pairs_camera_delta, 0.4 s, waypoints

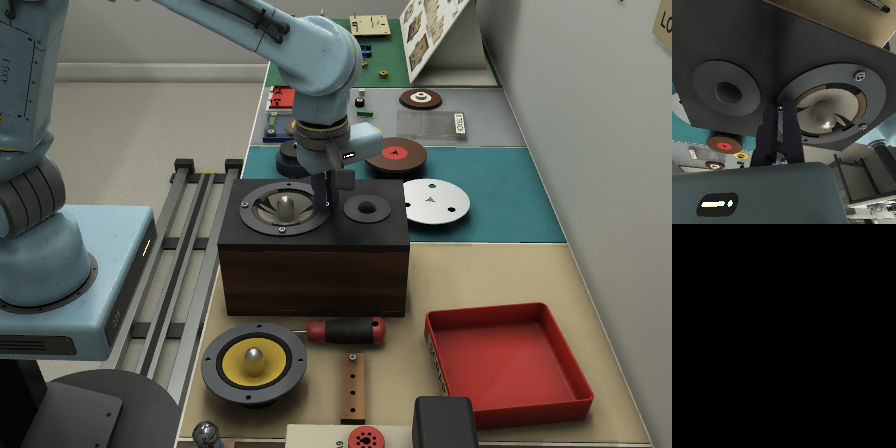R -16 -33 876, 1 81 59, -88 29 -38, 7. Base. Camera 641, -1 -80 -60

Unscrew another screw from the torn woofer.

position x=+0 y=-1 z=+1 rotation rx=+0.5 ry=-4.0 rz=-3.0 grip=+15 | base forward=+0 left=+0 turn_left=+0.0
